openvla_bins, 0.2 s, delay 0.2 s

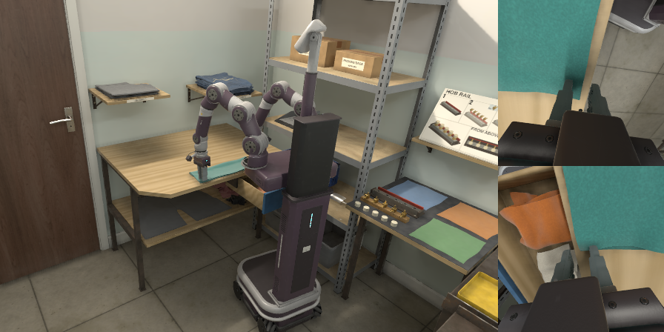R 46 -23 2167, 3 94 33, -62 -24 74, 26. L -251 62 1952, 2 94 33, 63 25 -74, 26. Base. Camera 1744, 6 -90 -43

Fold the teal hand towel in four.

132 116 124 130 132 132 81 129 118 122 131 122 128 78 128 128 128
